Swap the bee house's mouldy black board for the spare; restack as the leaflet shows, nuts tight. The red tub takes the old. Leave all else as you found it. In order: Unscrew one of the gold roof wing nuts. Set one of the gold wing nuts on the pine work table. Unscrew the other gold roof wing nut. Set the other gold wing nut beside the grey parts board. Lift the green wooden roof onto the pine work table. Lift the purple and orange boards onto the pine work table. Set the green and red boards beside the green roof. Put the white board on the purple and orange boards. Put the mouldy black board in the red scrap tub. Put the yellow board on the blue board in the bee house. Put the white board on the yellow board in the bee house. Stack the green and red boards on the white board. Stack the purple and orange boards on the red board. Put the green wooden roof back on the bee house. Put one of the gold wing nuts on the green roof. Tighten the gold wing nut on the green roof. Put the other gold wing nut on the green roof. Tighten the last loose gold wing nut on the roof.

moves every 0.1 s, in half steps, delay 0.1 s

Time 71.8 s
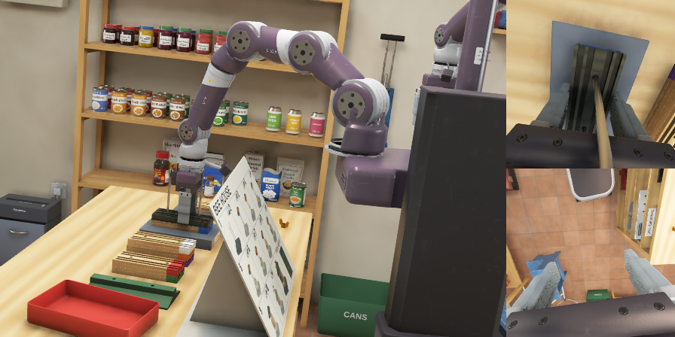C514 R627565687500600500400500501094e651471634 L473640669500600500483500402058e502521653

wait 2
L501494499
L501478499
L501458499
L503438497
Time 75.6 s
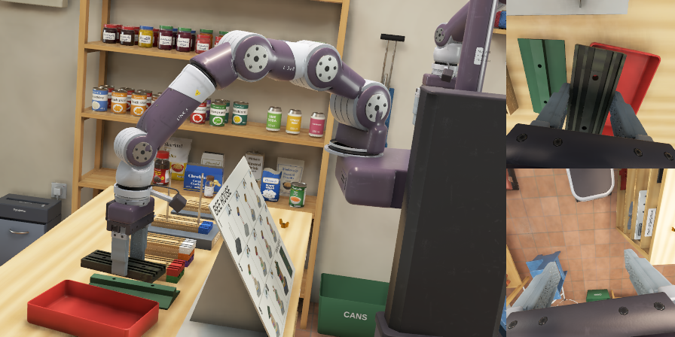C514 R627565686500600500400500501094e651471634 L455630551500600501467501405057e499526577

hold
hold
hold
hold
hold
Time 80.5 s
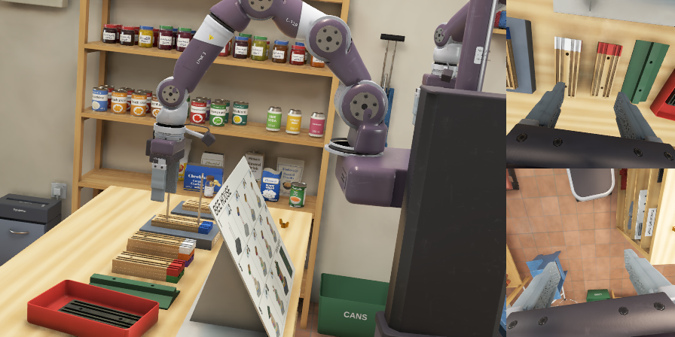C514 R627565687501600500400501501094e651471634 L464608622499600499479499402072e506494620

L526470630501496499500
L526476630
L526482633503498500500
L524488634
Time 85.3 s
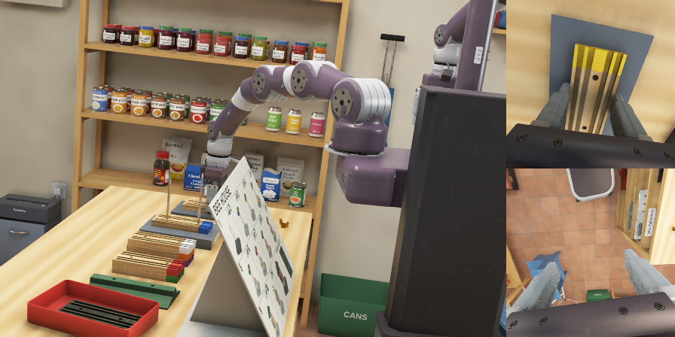C514 R627565687501600500400501501094e651471634 L487648725500600500483500401057e519545681

L502424493
L501406483
L495402464
L490408444
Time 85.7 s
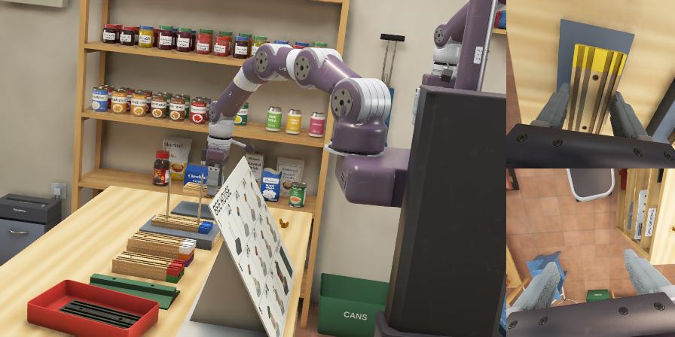C514 R627565687501600500400501501094e651471634 L486631722499600501483501402057e519528678

L484410423
L479408411
L478408404
L480412403
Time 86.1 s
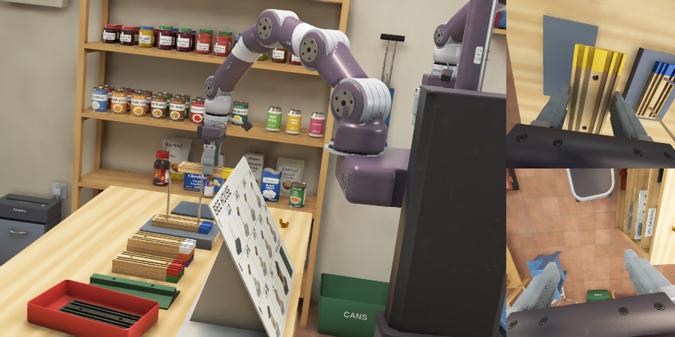C514 R627565687501600499400501501094e651471634 L482613706499600501483501402057e518508667

L478426401
L477444400
L476470395
L476490395
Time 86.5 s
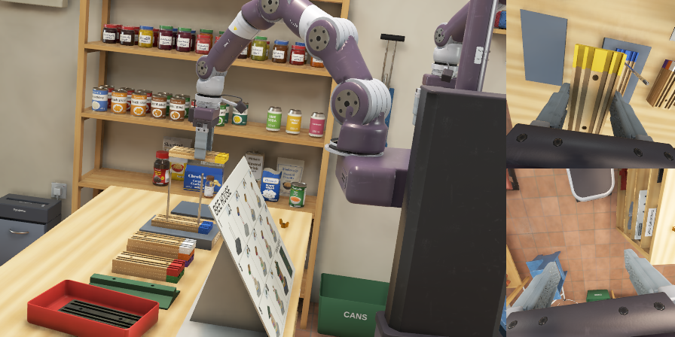C514 R627565687500600499400500501094e651471634 L477601685499600501483501402057e517496653

L479500408
L484504431499500499500
L491514454
L497522476
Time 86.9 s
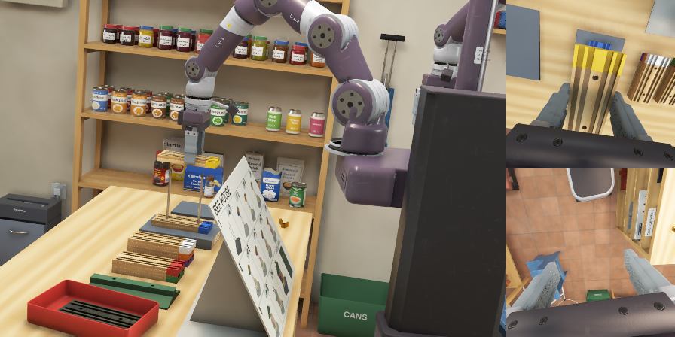C514 R627565687500600500400500501094e651471634 L473603671500600501483501402057e514494646

L501516489
hold
hold
hold
L501500499
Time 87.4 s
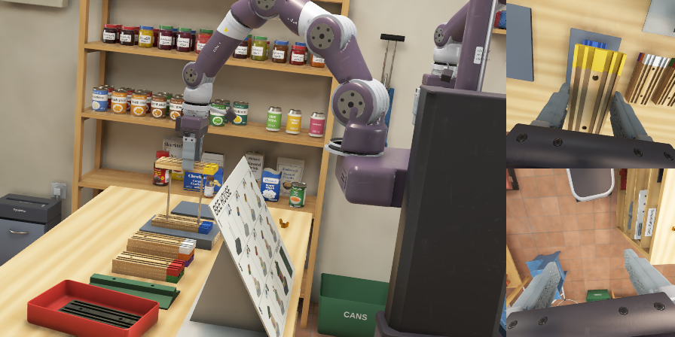C514 R627565687501600500400501501094e651471634 L472605670500600500483500402057e513495646

L501502499499498501500
L501504499
L504506499
L503508497
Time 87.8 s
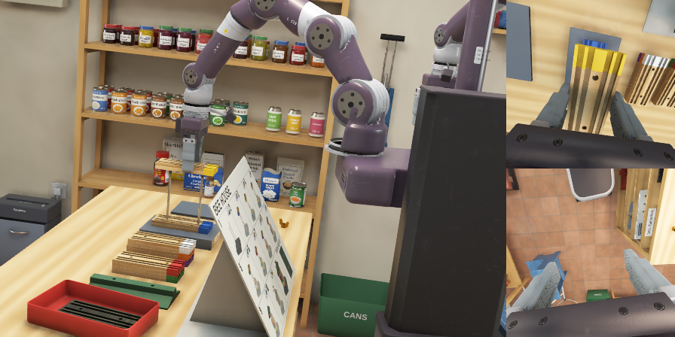C514 R627565687501600500400501501094e651471634 L472606670500600499484499401057e513496646

L501508499
L501508499
L501508499
L501510499
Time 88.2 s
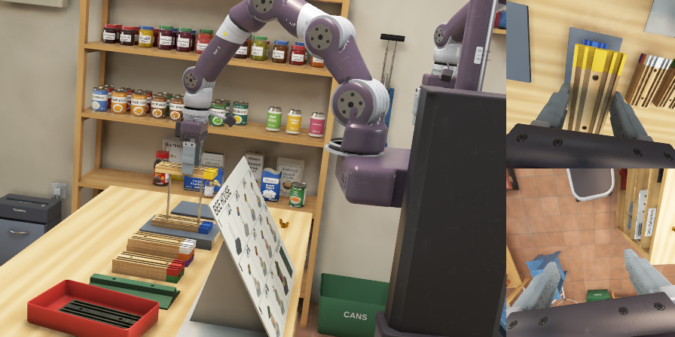C514 R627565687501600500400501501094e651471634 L472609670500600499484499401057e512498647

L503510497
L503508497
hold
L501498499
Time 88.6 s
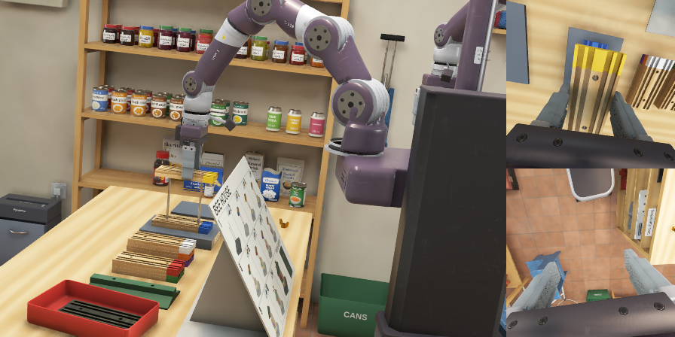C514 R627565687501600500400501501094e651471634 L473611670500600499484499401057e511499647

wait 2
L501514499
L501532499
L501548499
L501558499
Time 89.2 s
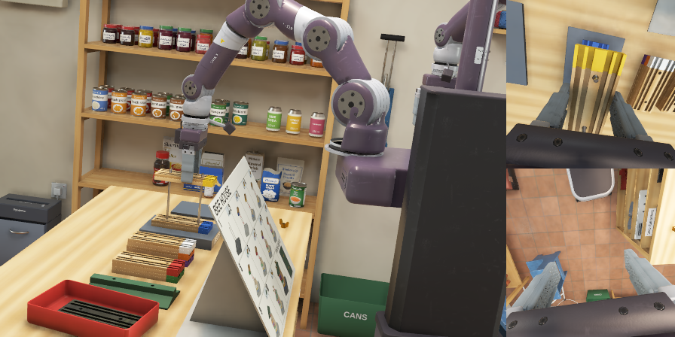C514 R627565687500600500400500501094e651471634 L472616670500600499484499401057e509503649

L501560499
Re500502500 L501558499e475540514
L501552499
L501548499
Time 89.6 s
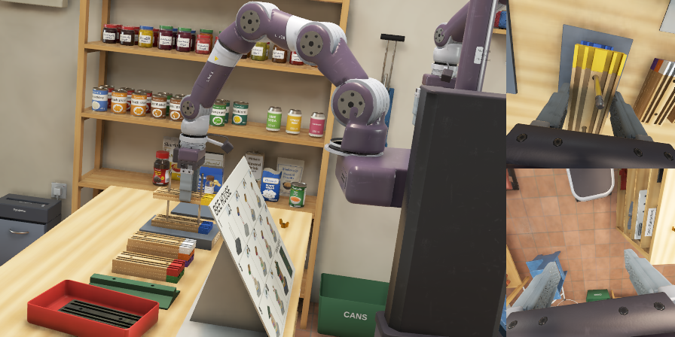C514 R627565687500600500400500501094e651471634 L472628670500600499484499401057e504512652

L501546499
L501542499501502501500
L501532499
L501522499
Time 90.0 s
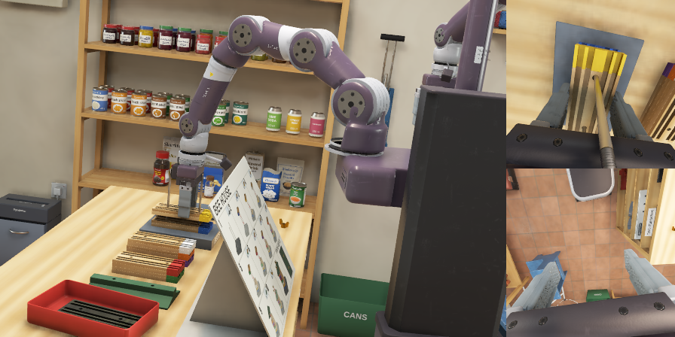C514 R627565687500600500400500501094e651471634 L473638670500600500483499401057e502519653

L501510499
hold
hold
hold
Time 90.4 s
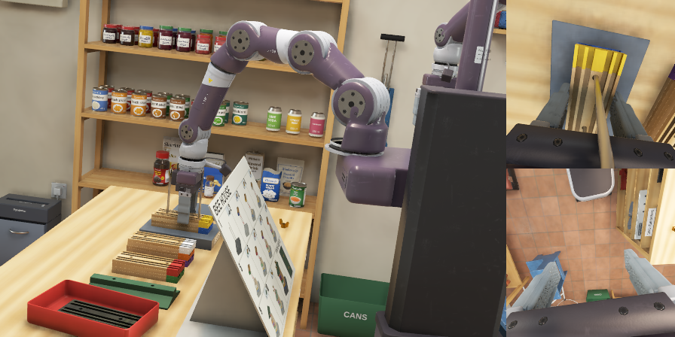C514 R627565687501600500400501501094e651471634 L473640670500600500483500401057e501521653

L501498499
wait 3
L501498499500500500515
hold
hold
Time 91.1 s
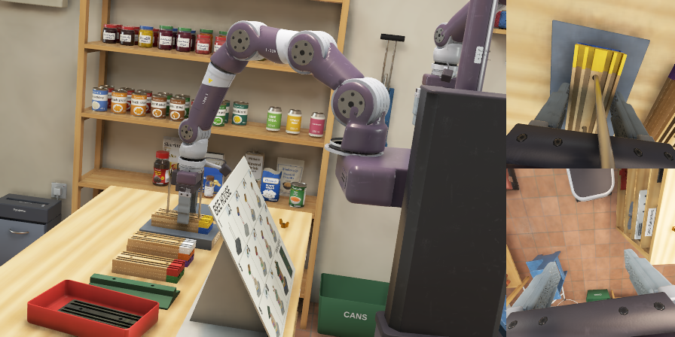C514 R627565687501600500400501501094e651471634 L472640670500600500483500401072e501521653

hold
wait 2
L501492499
L501474499
L503452497
